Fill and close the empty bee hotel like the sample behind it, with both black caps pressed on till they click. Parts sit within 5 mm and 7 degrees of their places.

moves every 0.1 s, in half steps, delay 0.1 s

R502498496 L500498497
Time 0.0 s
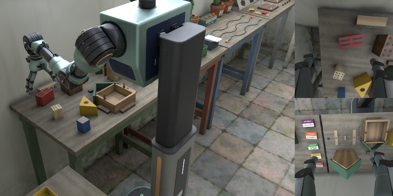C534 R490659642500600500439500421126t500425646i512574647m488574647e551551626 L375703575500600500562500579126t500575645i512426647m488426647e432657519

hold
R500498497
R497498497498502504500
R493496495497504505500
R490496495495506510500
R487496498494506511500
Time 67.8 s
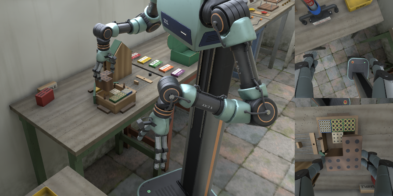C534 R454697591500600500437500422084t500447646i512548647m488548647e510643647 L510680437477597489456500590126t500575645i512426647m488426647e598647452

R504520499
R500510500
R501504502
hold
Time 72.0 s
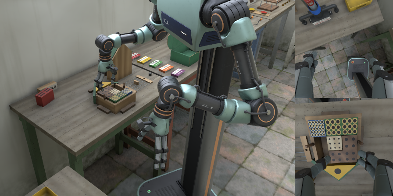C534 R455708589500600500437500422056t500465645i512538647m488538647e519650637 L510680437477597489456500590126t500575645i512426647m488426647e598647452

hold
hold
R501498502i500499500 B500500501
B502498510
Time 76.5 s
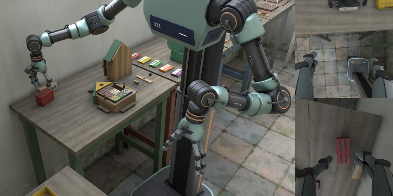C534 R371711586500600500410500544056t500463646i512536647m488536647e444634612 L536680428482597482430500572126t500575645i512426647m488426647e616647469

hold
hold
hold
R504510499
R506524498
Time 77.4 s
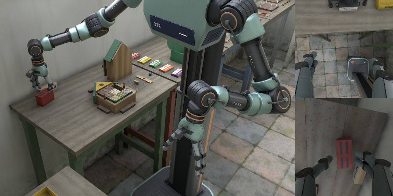C534 R372717585501600500410501544056t500463646i512536647m488536647e445636608 L536680428482597482430500572126t500575645i512426647m488426647e616647469

R503514500i500490500m500495500
R503506500t500505500i500495500m500495500
Rt500506500i500495500m500495500
Rt500506500i500496500m500495500
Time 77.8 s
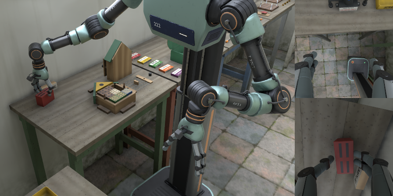C534 R372721585500600500410500544046t500467646i512530647m488532647e445637606 L536680428482597482430500572126t500575645i512426647m488426647e616647469

Rt500502500i500499500m500498500
R501498502t500511497i500491498m500492498
Rt500521492i500483495m500484495
Rt500524491i500481494m500482495
R503494500t500520493i500484495m500485496
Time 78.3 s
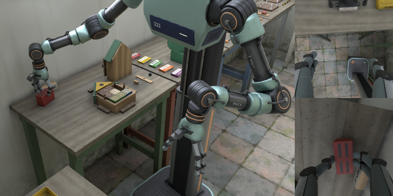C534 R372721586500600500410500544039t500472645i512528647m488528646e445637606 L536680428482597482430500572126t500575645i512426647m488426647e616647469

R503482500i500483495m500484496
R503466500
R503448500t500519494
R503438500i500484496m500485496
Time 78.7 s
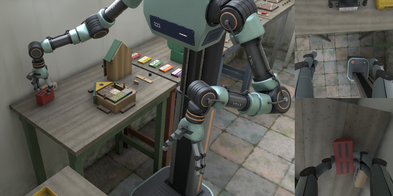C534 R372718585500600500410500543038t500472645i512528646m488528646e445636608 L536680428482597482430500572126t500575645i512426647m488426647e616647469

R501442502
R503458500
R503478500
hold
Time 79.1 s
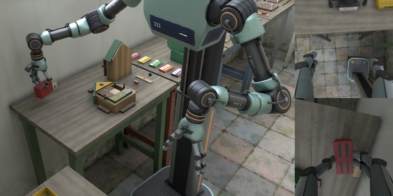C534 R372707585500600500410500543038t500472645i512528647m488528646e445633614 L536680429482597482430500572126t500575645i512426647m488426647e616647469

Rt500518495
hold
B499500499
B495500491
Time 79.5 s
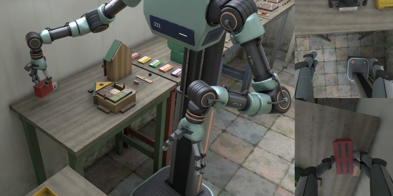C534 R372707585500600500410500544038t500472645i512527647m488528646e445632614 L536680428482597482430500572126t500575645i512426647m488426647e616647469

Rt500518495i500485496m500486497 B488500477
Rt500517495i500486496m500487497 B479501461
R507496508498500501500 B471502446
B464503435
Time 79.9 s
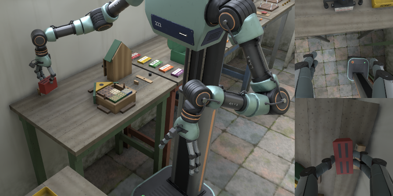C534 R377707598501600500413500549038t500472645i512527647m488528646e452632624 L531680432481597484435500576126t500575645i512426647m488426647e615647468

B461503429
B461502429
R502496496 B463502431
Rt500516495m500488497 B467503438
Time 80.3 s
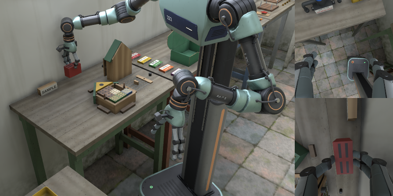C534 R404707643500600499424500565038t500472645i512527647m488528646e481632652 L522680449478597487451500587126t500575645i512426647m488426647e610647467

B473503448
B481501463
B490500479
hold
